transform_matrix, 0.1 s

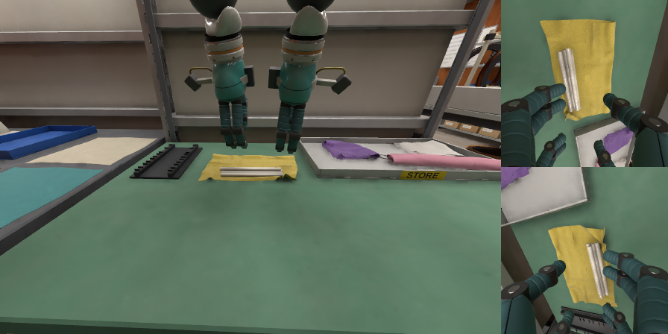R 573 -78 103, 35 -1 -94, -92 20 -34, 49, tips 0 -34 145, 12 32 147, -12 32 146. L 591 19 106, 32 -13 -94, 93 -15 34, 49, tips 0 34 145, 12 -33 146, -12 -33 146. Base. Head 0 26. Camera 200 0 211, 90 0 -44, 0 -100 0
right matrix: -0.189 -0.918 0.349 0.573 -0.980 0.199 -0.008 -0.078 -0.062 -0.344 -0.937 0.103; gripper: 0.049; thumb: 0.000 -0.034 0.145; index: 0.012 0.032 0.147; middle: -0.012 0.032 0.146
left matrix: 0.185 0.929 0.320 0.591 0.980 -0.151 -0.128 0.019 -0.071 0.338 -0.939 0.106; gripper: 0.049; thumb: 0.000 0.034 0.145; index: 0.012 -0.033 0.146; middle: -0.012 -0.033 0.146
base: 0.000 0.000 0.000
head: -0.002 0.451

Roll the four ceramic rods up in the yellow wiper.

right matrix: -0.147 -0.931 0.333 0.577 -0.988 0.152 -0.009 -0.087 -0.042 -0.330 -0.943 0.099; gripper: 0.062; thumb: 0.000 -0.040 0.145; index: 0.012 0.039 0.147; middle: -0.012 0.039 0.146
left matrix: 0.167 0.934 0.314 0.591 0.984 -0.141 -0.106 0.035 -0.055 0.327 -0.943 0.106; gripper: 0.061; thumb: 0.000 0.040 0.145; index: 0.012 -0.039 0.146; middle: -0.012 -0.039 0.146
